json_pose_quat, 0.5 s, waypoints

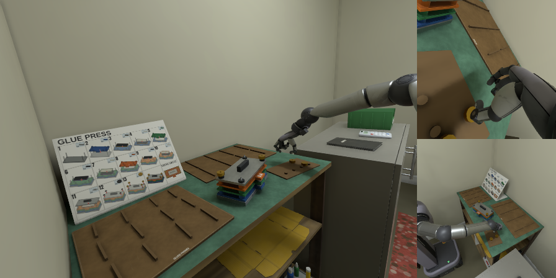R 600 -355 58, -1 0 -100, 98 21 -1, 23, tips 14 15 91, 14 64 92, 5 37 62, -8 34 55. Base. Camera 156 427 366, 77 -59 -24, -62 -78 -10
{"arm": {"position": [0.600, -0.355, 0.058], "rotation": [0.003, -0.628, -0.778, 0.001], "gripper": 0.023, "thumb": [0.014, 0.015, 0.091], "index": [0.014, 0.064, 0.092], "middle": [0.005, 0.037, 0.062], "ring": [-0.008, 0.034, 0.055]}, "base": [0.000, 0.000, 0.000]}

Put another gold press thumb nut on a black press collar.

{"arm": {"position": [0.587, -0.385, 0.046], "rotation": [0.000, -0.573, -0.819, 0.000], "thumb": [0.014, 0.014, 0.091], "index": [0.014, 0.065, 0.091]}}
